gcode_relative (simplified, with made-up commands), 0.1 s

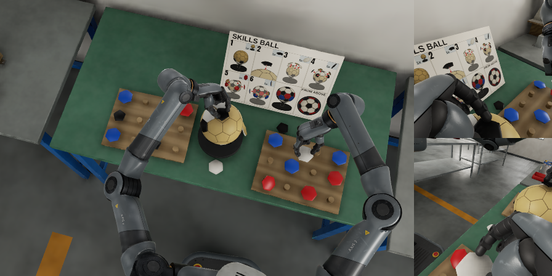R 561 -209 991, -41 -5 -91, -13 99 0, 20, tips 16 22 123, 26 72 125, 6 45 65, -13 43 58. L 641 93 1052, -43 -45 -78, -80 59 11, 11, tips 16 -27 123, 25 -65 125, 6 -44 64, -14 -42 57. Base. Camera 103 66 2334, 32 5 -95, 14 -99 0

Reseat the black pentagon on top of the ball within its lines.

T1 G91 G1 X0.0 Y0.0 Z0.0 A0.0 B0.0 C0.0 S4.9
T2 G91 G1 X0.0 Y-1.0 Z0.4 A1.9 B-0.7 C1.0 S0.0
T2 M100 (index) 0.0 -1.0 0.9
T2 M100 (middle) 0.0 0.0 1.2
T2 M100 (ring) 0.0 0.0 1.2
